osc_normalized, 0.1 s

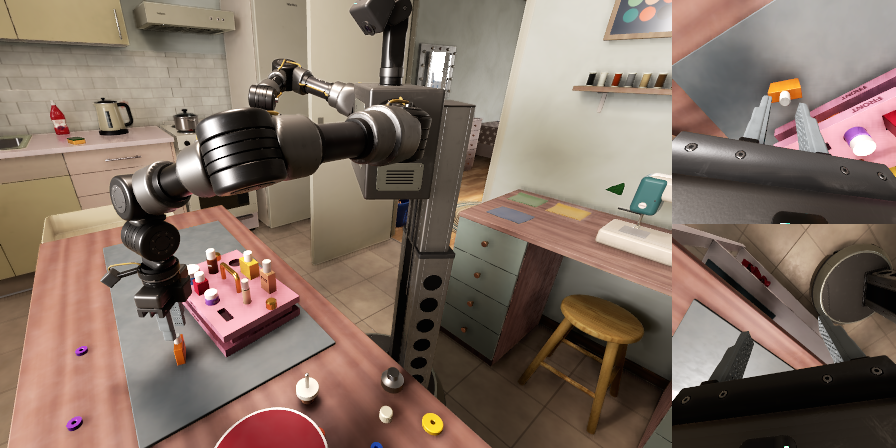R 448 -240 1043, 0 0 -100, -100 0 0, 80. L 547 431 933, 0 1 -100, -9 -100 -1, 30. Base. Camera 249 952 1413, -5 -90 -43, -100 5 2

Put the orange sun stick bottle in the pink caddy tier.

[0.000, 0.000, 0.000, 0.000, 0.000, 0.000, -0.45, 0.006, 0.001, -0.020, 0.000, 0.000, 0.000, 0.45, 0.000, 0.000, 0.000]
